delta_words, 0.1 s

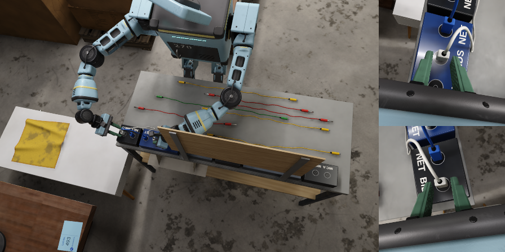R -537 1353 499, 61 78 -14, -24 1 -97, 30. L -334 1357 451, -61 78 16, 24 -1 97, 30. Base. Camera 1441, -11 93 35, 99 11 0

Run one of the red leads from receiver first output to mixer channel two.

R left 11 up 14 away 3 tipaway 2 tipleft 6 L right 9 up 15 near 1 tipnear 2 tipright 7 B500500500
